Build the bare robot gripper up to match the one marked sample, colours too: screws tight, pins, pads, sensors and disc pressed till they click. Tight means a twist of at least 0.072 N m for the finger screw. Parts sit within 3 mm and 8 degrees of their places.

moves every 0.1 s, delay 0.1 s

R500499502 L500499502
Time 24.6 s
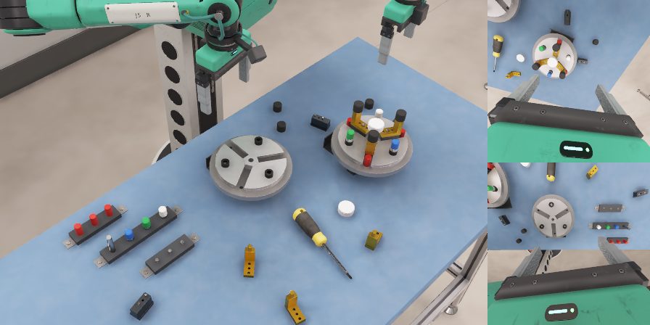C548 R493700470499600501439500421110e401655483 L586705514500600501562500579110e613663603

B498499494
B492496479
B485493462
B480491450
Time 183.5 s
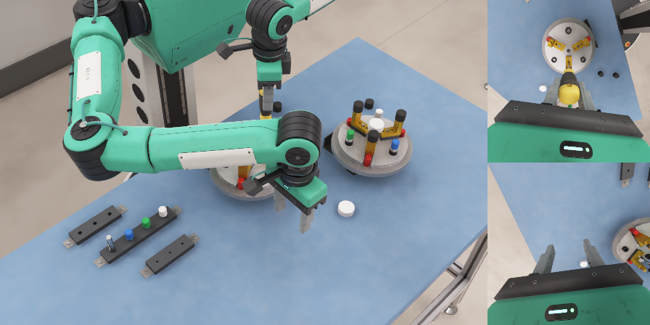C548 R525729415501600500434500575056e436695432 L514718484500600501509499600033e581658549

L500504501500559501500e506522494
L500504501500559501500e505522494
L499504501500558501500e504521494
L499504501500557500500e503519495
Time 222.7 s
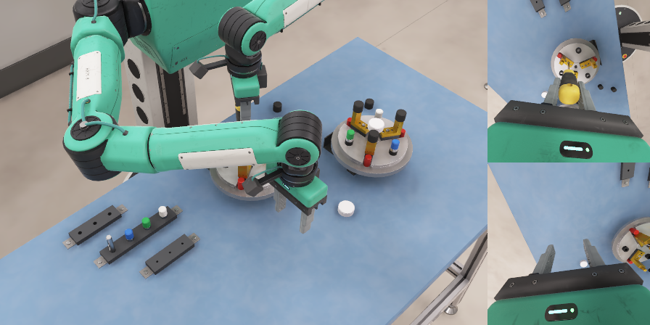C548 R525729415501600500434500575056e436694432 L502718473501600502497498600032e566653539

L500504502500559501500e509523494
L501504502500559501500e509522495
L502504502500559502500e508521496
L502504501500558502500e507521496
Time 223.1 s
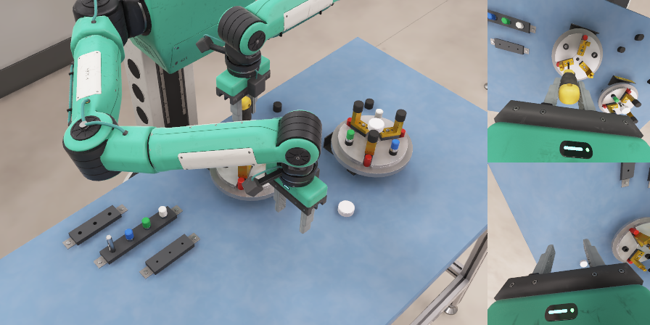C548 R525729415501600500434500575056e436694432 L502718474501600502582498557032e570663537

L502504501499557501500e506519496
L501504501499547501500e505516497
L501503501499532501500e504513498
L500497501499506500500
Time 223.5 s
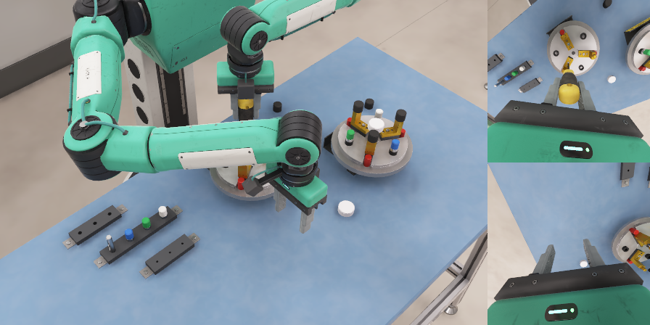C548 R525728415501600500434500575056e436694432 L502718474501600502600499497032e571667536

L499491501499481500500
L499491501499461500500
L498495502500448500500e496484504
L498498502500443500500
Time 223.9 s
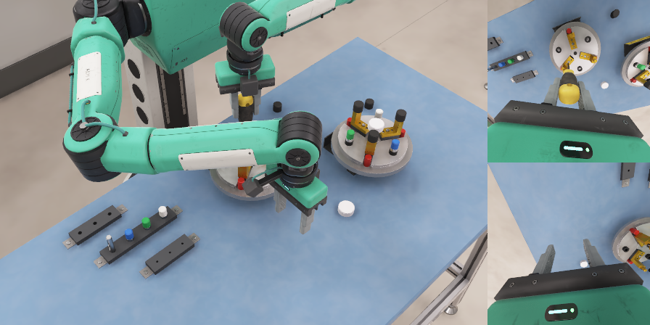C548 R525729414501600500434500575056e436694432 L502716474500600502594499533032e571665536

L499498501500442500500
L499499501500441500500
L500499500500441499500e493483504
L500498500500442499500
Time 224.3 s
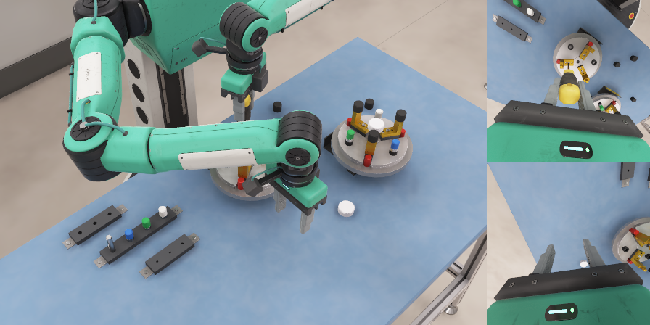C548 R525729414500600500434500575056e436694432 L502716473500600502524498597032e568656539

L499498500499442500500
L500499501499442500500e491482505
L501499501500442499500
L501498501500441499500
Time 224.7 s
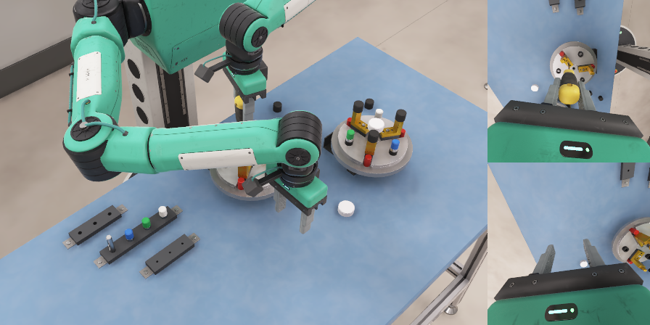C548 R525729414500600500434500575056e436694432 L502716473500600501440499580032e564647541

L501499501499441499500
L502499501499442500500e486480506
L502499501500442500500
L502498502500442499500
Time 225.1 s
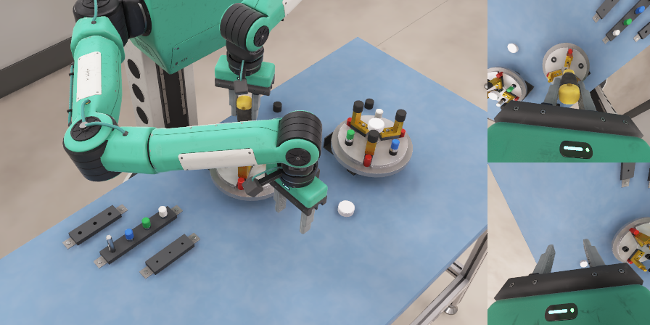C548 R525729414500600500434500575056e436694432 L502716473500600501401500515032e560640544

L502499502500442499500e480480506
L502500503500442500500
L501500504500442500500
L501499504500442499500
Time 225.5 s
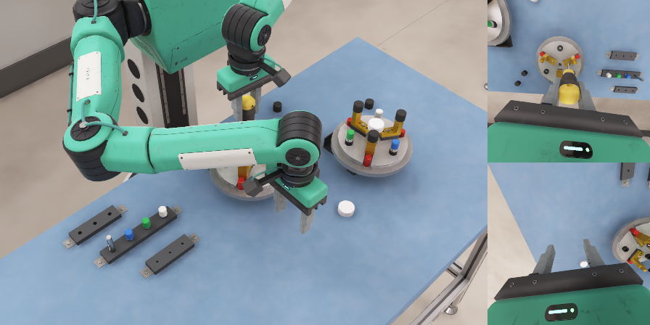C548 R525729414500600500434500575056e436694432 L503716473500600501426501433032e551631547

L501499503500443499500e471482506
L500499503500453499500
L500498503500466499500
L501499502500482500500
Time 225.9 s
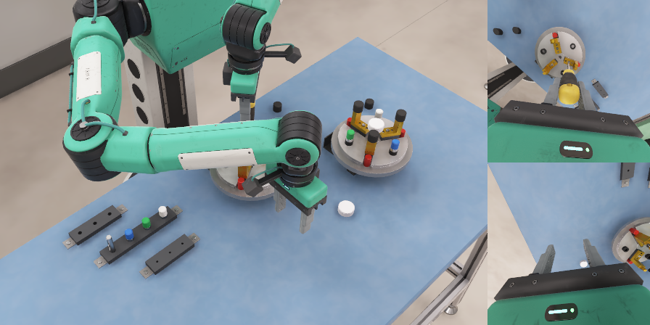C548 R525728414501600500434500575056e436694432 L503716474501600501498501400032e538622551

hold
hold
hold
L499504502500502500500
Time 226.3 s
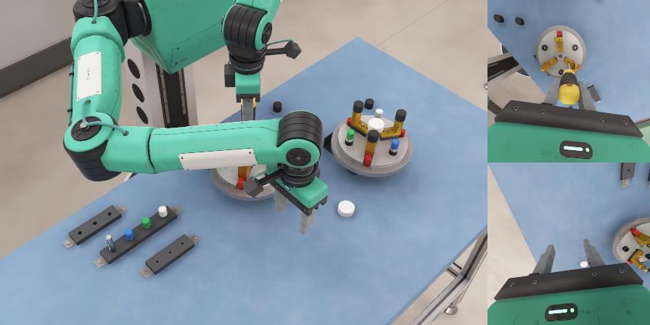C548 R525729414500600500434500575056e436694432 L504716474501600501503501400032e538622551

L499509501500505500500
L500508500500515500500
L501504500499527500500
L501504500499541501500
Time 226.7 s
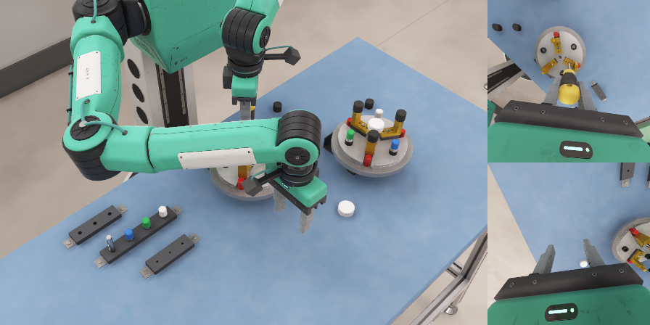C548 R525728415501600500434500575056e436694432 L503718473501600502480502402032e541625549

L500504499499553501500
L500504499499558501500
L499504499499559501500
L499504500499558501500e523524491
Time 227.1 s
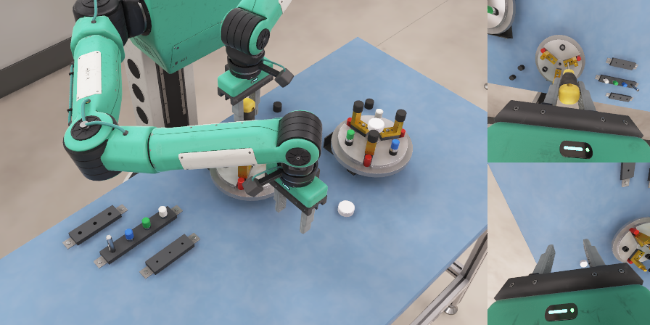C548 R525729415501600500434500575056e436694432 L503718473501600502414502448032e552633545

L499504500499558502500e521523492
L499504501499559502500
L498504501499559502500
L498504501499559502500
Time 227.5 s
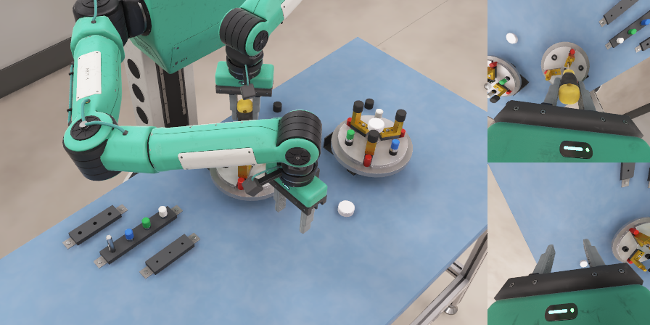C548 R525728415501600500434500575056e436694432 L502718473501600501403501522032e558640543

L499504501500558502500e516525492
L499504502500558502500e514523493
L499504503499559502500e513523494
L499504503499559502500
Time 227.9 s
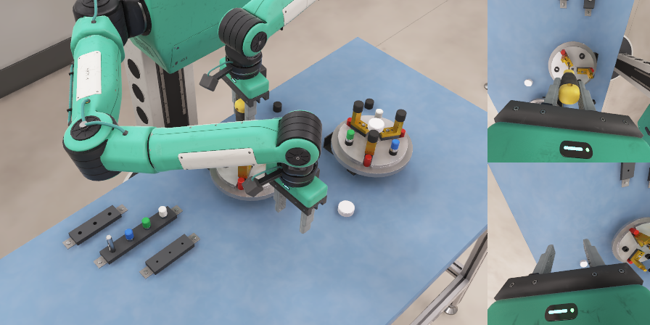C548 R525729415501600500434500575056e436694432 L502718473501600502465498593032e565651540

L500504502499559502500
L501504502500559502500
L501504502499559502500e509521495
L501504502499559501500
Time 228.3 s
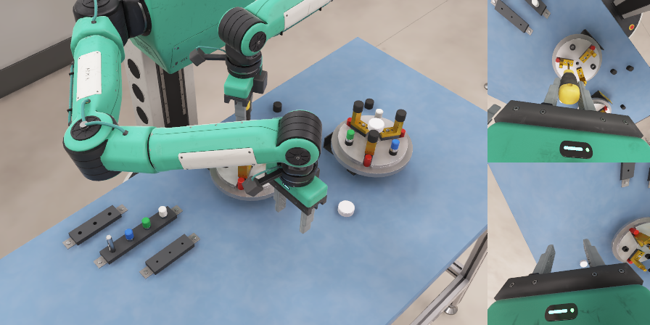C548 R525728415501600500434500575056e436694432 L502718474501600502540498592032e568658538

L501504502499558501500
L502504501499558502500
L502504500500557502500
L502504500499547501500e504514497
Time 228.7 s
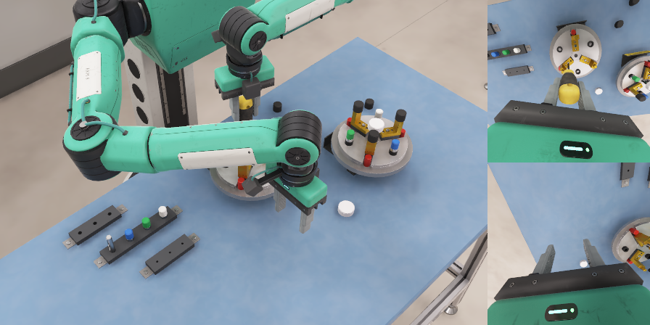C548 R525728415501600500434500575056e436694432 L502718474501600502596499528032e570665536

L501503501499532501500e503508499
L500497501499507500500
L499491501499481500500
L499491501499460500500
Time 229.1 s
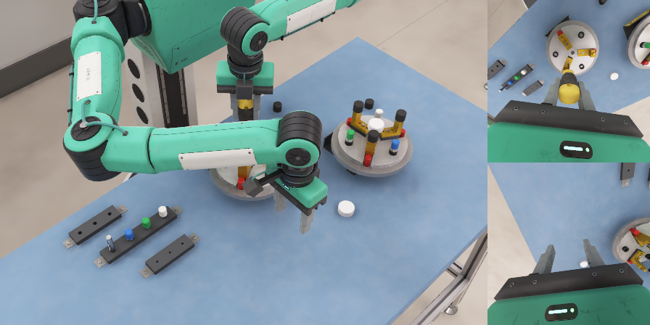C548 R525729414500600500434500575056e436694432 L502717474501600502600499505032e571666536

L499495502499448500500
L498498502499443500500e496484504
L499499501500442500500
L499498500500441500500
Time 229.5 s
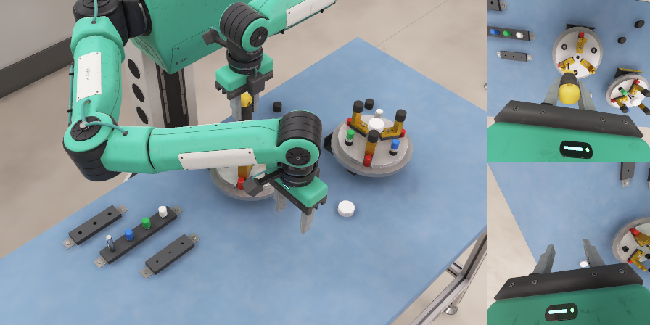C548 R525728415501600500434500575056e436694432 L502716474500600502563499577032e569659538

L499499500500442499500e493484504
L499499501500441499500
L500498501500441500500
L501498500499442500500e491482505
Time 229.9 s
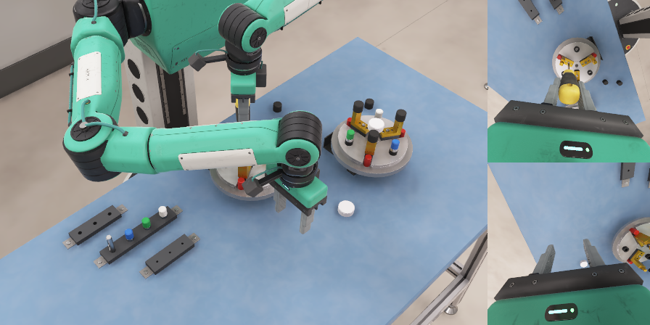C548 R525729414501600500434500575056e436694432 L501716473500600502479498598032e566652540

L501499500499442499500
L501499500500441499500
L501499501500442500500e487481506
L502499501500442500500
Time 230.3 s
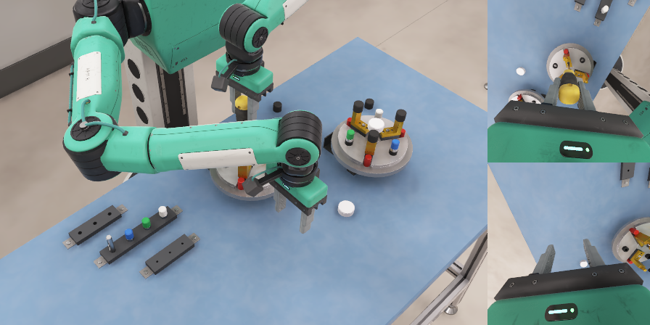C548 R525729414500600500434500575056e436694432 L502716472500600501411499546032e561642543

L502498502500442499500
L502498502500442499500
L501499502499441499500e480479507
L501500503499441499500
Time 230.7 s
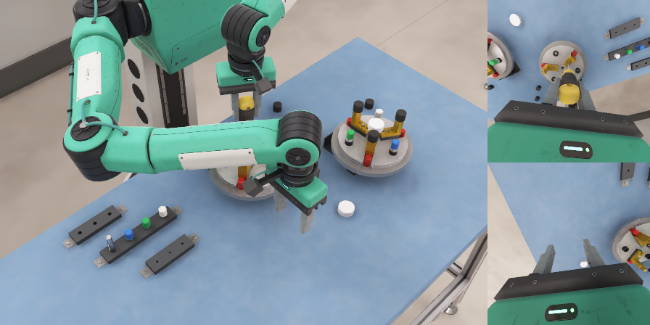C548 R525729414500600500434500575056e436694432 L503716472500600501408500461032e553633546

L501500503500442499500
L501499503500442500500e474483506
L501499503500443500500
L501499504500454500500
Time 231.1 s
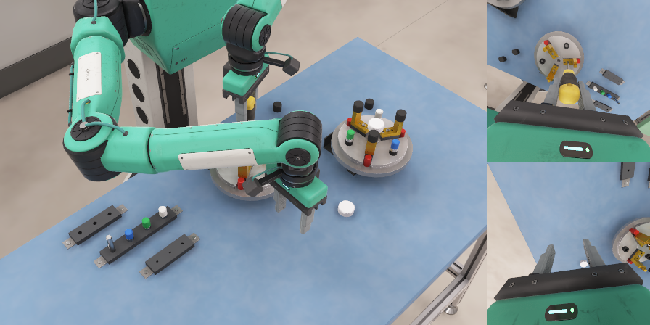C548 R525729414500600500434500575056e436694432 L503716473500600501472501404032e542625550

L501499503500467499500
L501498502500482499500e496499498
L500499502500494500500
hold
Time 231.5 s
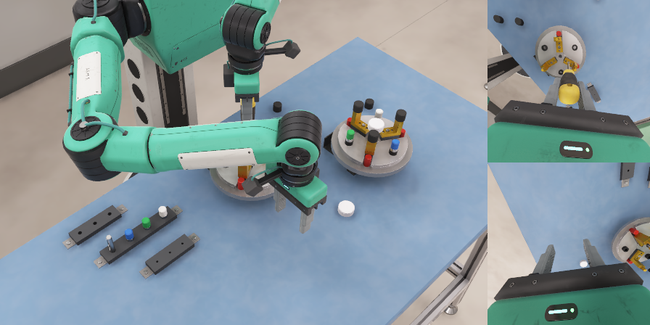C548 R525728414501600500434500575056e436694432 L503716474501600501503501400032e539622551

L500499501
L500499501
L500504502500502500500
L500509502500505500500
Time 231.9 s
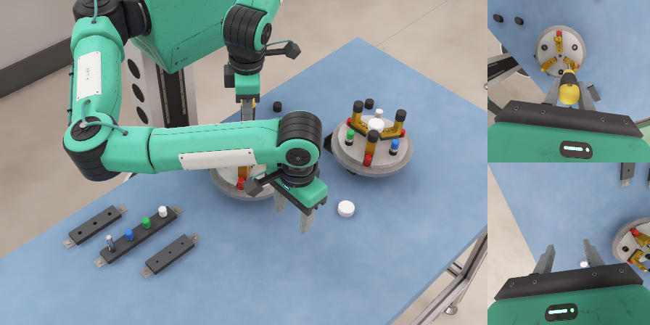C548 R525729414500600500434500575056e436694432 L503717473501600501502501400032e539623551

L500507501500515500500
L500504500499527500500
L500504500500541501500
L500504499500552501500
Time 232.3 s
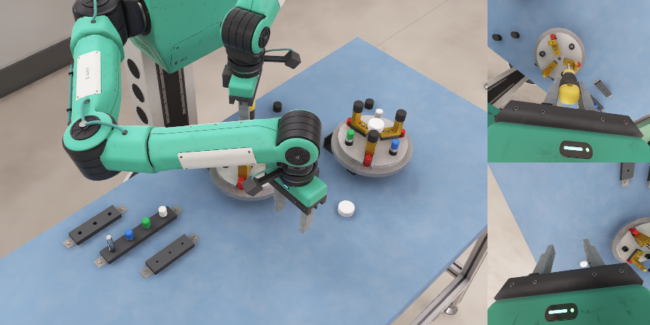C548 R525728415501600500434500575056e436694432 L503718473501600501472502404032e542625549

L500504499500557502500
L499504500499559502500e526524491
L499504500499559502500e522524491
L498504501499559501500
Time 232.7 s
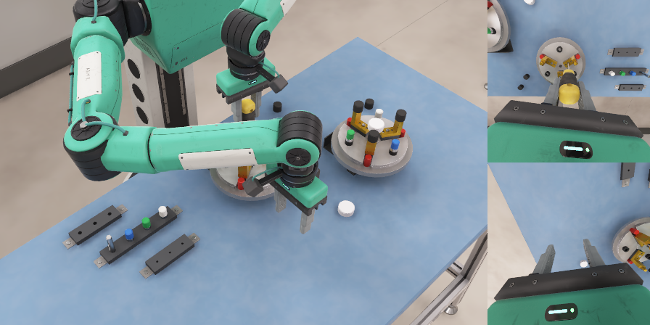C548 R525729415500600500434500575056e436694432 L503718473501600502405501468032e554636545

L498504501499559501500
L498504501499559502500
L499504501500558502500
L499504502500559502500e515524493
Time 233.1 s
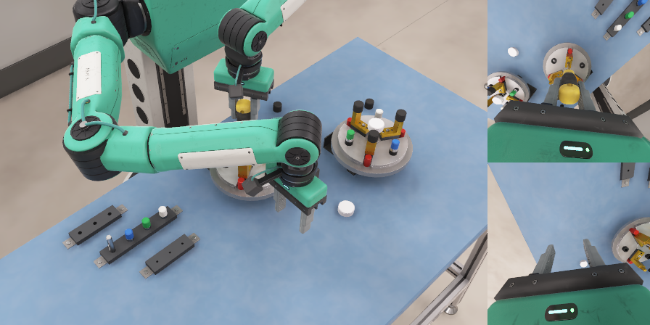C548 R525728415501600500434500575056e436694432 L502718473501600502415500552032e562646541

L499504502499559502500e513522494
L499504503499559502500e513523494
L499504503499559501500e512524493
L500504502499559501500e511523494
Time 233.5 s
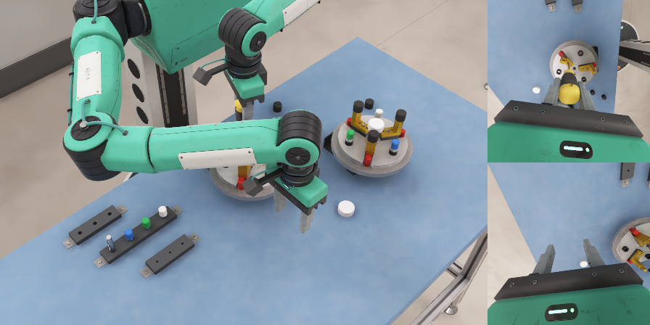C548 R525728415501600500434500575056e436694432 L501718473501600502475498597032e565651539

L501504502500558502500e511523495
L501504502500558502500e510523495
L501504502499559502500e509521496
L501504502499559502500
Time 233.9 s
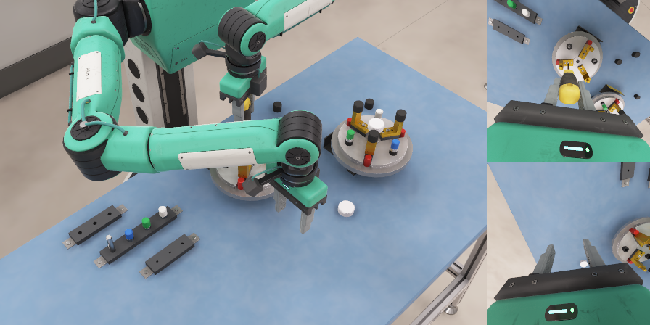C548 R525728415501600500434500575056e436694432 L502718474501600502559498581032e568659537

L502504501499559502500
L502504501499557501500
L501504500499547501500
L501503500499532501500
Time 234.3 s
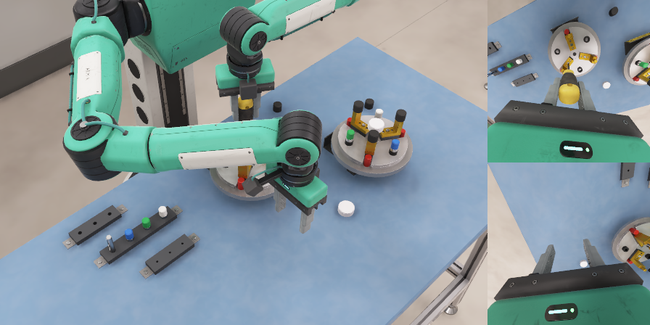C548 R525728415501600500434500575056e436694432 L502718474501600502600499510032e571667536

L500497500499507501500
L499491501499481500500e499491503
L499491501499460500500e497484504
L498495502499448500500
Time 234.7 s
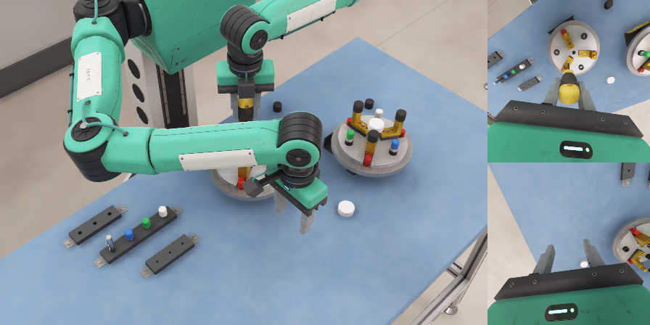C548 R525729414500600500434500575056e436694432 L502716474500600502597499523032e570665536

L498498502499443500500
L499499501500442500500
L499498500500442500500e493484503
L499498500500441500500
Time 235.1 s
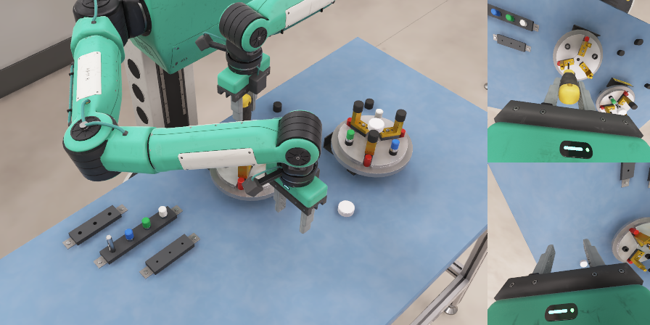C548 R525729414500600500434500575056e436694432 L502716473500600502545499589032e568658538

L499498501500441499500
L500499501500441499500e491482504
L501499500499442500500
L501499500499442500500
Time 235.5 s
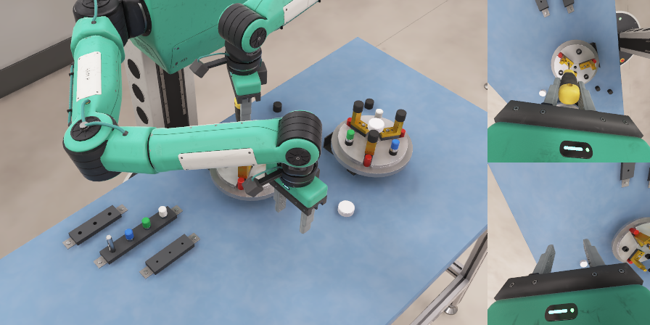C548 R525728414501600500434500575056e436694432 L501716473500600501459499591032e565650540

L501499500500442500500e488481505
L502499501500442499500
L502498501500442499500
L502498502500442499500
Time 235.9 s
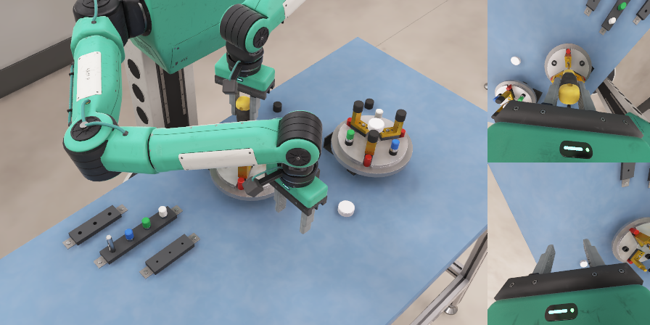C548 R525729414500600500434500575056e436694432 L502716472500600501407500537032e561643543

L502499502500441500500e482480507
L502499502499441500500
L502499502500442499500
L502500503500442499500
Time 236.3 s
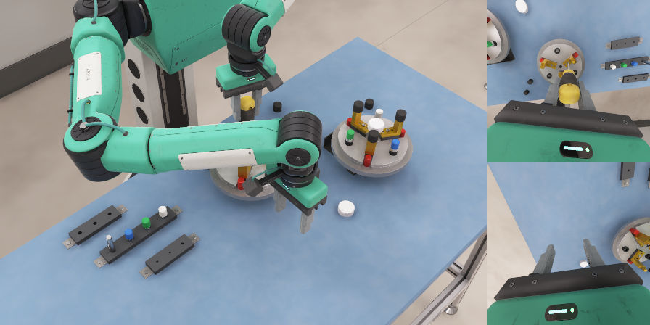C548 R525728415500600500434500575056e436694432 L503716472500600501419501441032e551632547

L501500503500442499500
L501499504500444499500e473482506
L501499504500454500500e476486505
L500499503500466500500e483492502
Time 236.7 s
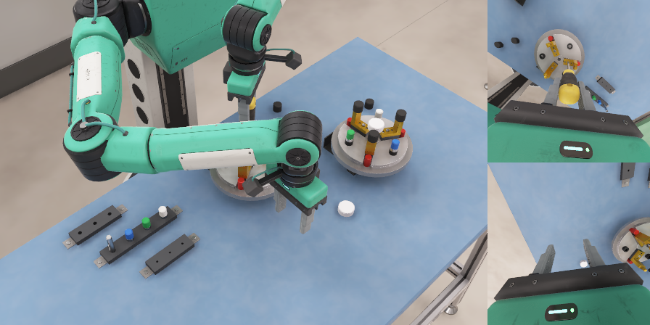C548 R525728414500600500434500575056e436694432 L504716473501600501479501402032e543625550

L500499502500482500500
L501498501500494500500
hold
L500499502
